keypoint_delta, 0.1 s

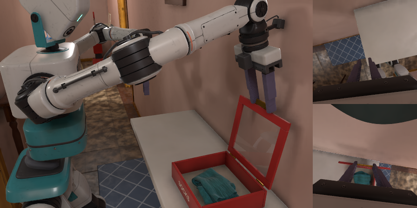R 285 293 669, 26 96 8, 28 0 -96, 60. L -63 434 1176, 0 100 0, 15 0 -99, 28. Base. Camera 566, -1 39 92, 100 4 0

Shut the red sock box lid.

R498500499501499496498499506 L500500500500501500500501500 B500500500
